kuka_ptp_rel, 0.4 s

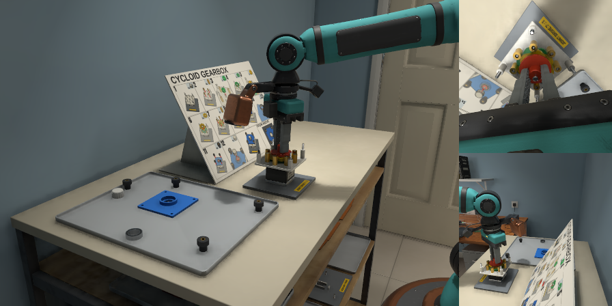R joints -35 -6 106 0 79 -30, 503 306 103, 1 0 -100, -91 42 -1, 19. Base. Camera -6 1088 399, 62 -72 -32, -76 -65 0

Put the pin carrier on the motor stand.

PTP_REL {A1 -0.01, A2 -0.02, A3 0.06, A4 -0.01, A5 0.03, A6 0.01}
GRIP(32.6)
